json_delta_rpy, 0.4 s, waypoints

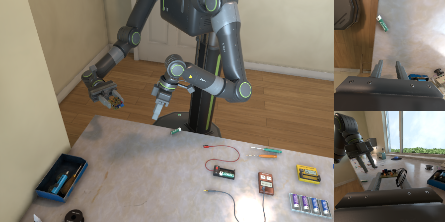R 548 217 130, -12 99 0, 99 12 0, 45. L 430 336 112, 33 -7 -94, 57 81 14, 36. Camera 820 1009 754, -43 -65 -63, -85 53 3

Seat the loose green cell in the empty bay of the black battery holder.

{"right": {"position": {"x": -0.3, "y": 0.1, "z": 0.1}, "grip": 0.32}, "left": {"position": {"x": -74.5, "y": 25.9, "z": -37.1}, "rotation": {"roll": -7.1, "pitch": 1.0, "yaw": 29.2}}}
